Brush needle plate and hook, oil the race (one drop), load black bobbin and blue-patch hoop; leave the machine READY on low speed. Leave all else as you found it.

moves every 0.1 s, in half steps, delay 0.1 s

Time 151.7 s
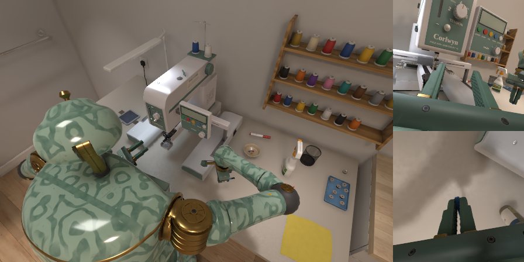C547 R535729375500600500486500599007e578651319 L440694406579474556558500419044e336678360

B520438518
B519441518
B518445517
B517450515
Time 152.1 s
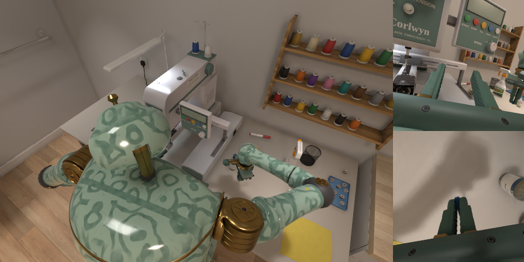C547 R562729378500600500480500598007e604651324 L466694402575474561563500423044e361678351

L496500501 B515455513
B512463511
B509470509
B506479507
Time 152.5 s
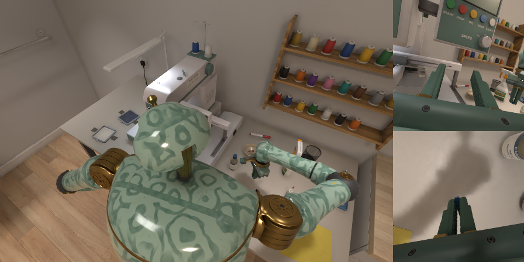C547 R576729380500600500477500597007e621651328 L479694402573474564566500425044e377678346

B504487504
hold
hold
hold
